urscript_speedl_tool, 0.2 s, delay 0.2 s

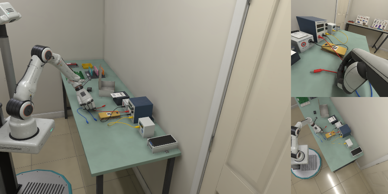R -333 957 1644, 37 91 19, 46 0 -89, 0, tips 25 57 154, 27 75 157, 9 63 91, -14 60 81, -31 59 73. Base. Camera 962, 4 44 90, 100 -9 0

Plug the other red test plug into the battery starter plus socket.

speedl(in_tool([0.007, 0.009, 0.003, 0.00, 0.00, 0.00]), a=5)
rq_move(235)
set_thumb([0.000, 0.000, 0.000])
set_index([0.000, 0.002, -0.003])
set_middle([0.000, 0.000, 0.000])
set_ring([0.000, -0.002, 0.012])
set_little([0.003, 0.000, 0.008])
set_base([0.000, 0.000, 0.00])
